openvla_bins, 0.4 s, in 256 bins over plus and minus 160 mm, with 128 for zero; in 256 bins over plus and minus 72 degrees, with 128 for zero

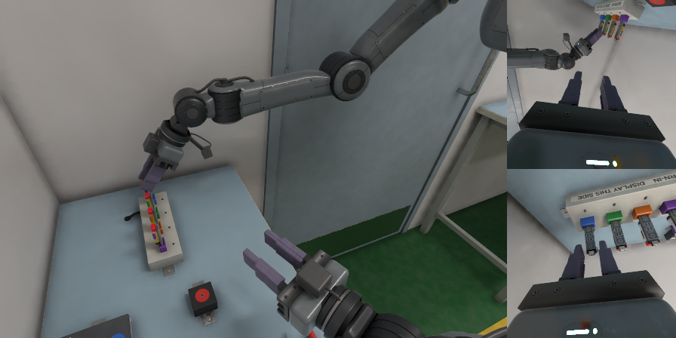R -253 28 688, -56 77 30, 39 57 -73, 30. L 13 125 450, -71 -44 56, -70 51 -49, 36. Base. Camera 547, 2 -79 -61

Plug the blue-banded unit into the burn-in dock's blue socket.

136 122 128 128 128 128 81 128 128 128 128 128 128 98 128 128 128
